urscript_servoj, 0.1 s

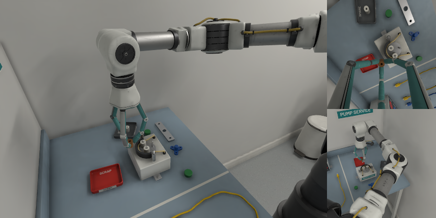R joints 81 5 -79 63 -103 94 66, 576 115 128, 1 1 -100, -99 16 -1, 15, tips 0 -14 199, 12 7 199, -12 7 199. Torso joints 444. Base. Camera 296 476 550, 34 -76 -56, -91 -41 0
servoj([1.4143, 0.0855, -1.3733, 1.1079, -1.8054, 1.6404, 1.1577])
rq_move(232)
set_thumb([0.000, -0.014, 0.199])
set_index([0.012, 0.007, 0.199])
set_middle([-0.012, 0.007, 0.199])
set_torso([0.444])
set_base([0.000, 0.000, 0.0000])

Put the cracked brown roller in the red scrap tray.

servoj([1.4237, -0.0850, -1.3812, 0.8249, -1.8424, 1.5668, 1.0507])
rq_move(254)
set_thumb([0.000, -0.008, 0.197])
set_index([0.003, 0.002, 0.196])
set_middle([-0.003, 0.002, 0.196])
